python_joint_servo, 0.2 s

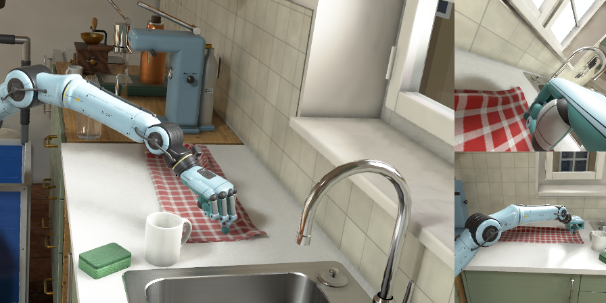R joints -46 46 1 53 -7 25 8, 944 734 18, 22 20 -95, 71 64 30, 0, tips 25 53 95, 20 57 148, 7 52 88, -12 48 78, -27 46 71. Camera 2249 284 711, -89 30 -34, 28 95 11
arm.servo_j([-0.799, 0.797, 0.015, 0.932, -0.115, 0.443, 0.148])
arm.gripper.move(0.000)
arm.move_thumb(0.025, 0.053, 0.095)
arm.move_index(0.020, 0.057, 0.148)
arm.move_middle(0.007, 0.052, 0.088)
arm.move_ring(-0.012, 0.048, 0.078)
arm.move_little(-0.027, 0.046, 0.071)

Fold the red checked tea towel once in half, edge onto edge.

arm.servo_j([-0.786, 0.757, 0.032, 0.982, -0.098, 0.417, 0.126])
arm.move_little(-0.026, 0.047, 0.071)
